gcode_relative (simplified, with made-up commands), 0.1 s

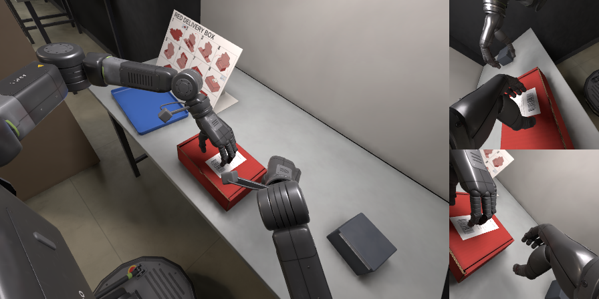R 501 -77 155, 22 10 -97, 89 39 24, 55, tips 15 12 124, 21 82 126, 4 82 125, -12 80 122, -27 83 109. L 464 95 121, 1 -5 -100, -15 99 -5, 61, tips 14 -7 124, 21 -84 125, 4 -84 125, -13 -84 122, -28 -86 109. Base. Camera 176 -159 635, 50 38 -78, 71 -70 11

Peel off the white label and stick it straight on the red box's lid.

T1 G91 G1 X-2.6 Y-4.2 Z2.1 A-0.2 B0.6 C-0.2 S59.8
T1 M100 (little) -0.6 1.2 0.0
T2 G91 G1 X2.7 Y21.5 Z5.6 A-0.9 B-0.1 C3.5 S60.1
